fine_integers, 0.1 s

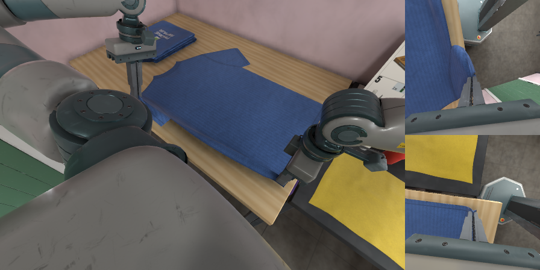R 377 57 56, -2 0 -100, -98 -21 2, 4. L 186 540 125, -29 -6 -96, -93 -20 29, 3. Base. Head 53 56. Camera 96 60 521, 34 45 -83, 79 -61 0
37709,5748,5554,24314,-19693,-193,395,18636,54004,12455,22540,-18209,-2780,333,0,0,0,9167,9712

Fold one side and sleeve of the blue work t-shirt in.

38505,5968,5972,24151,-19568,-538,134,21007,54519,14073,22533,-18216,-2771,319,1,0,-1,9167,9712
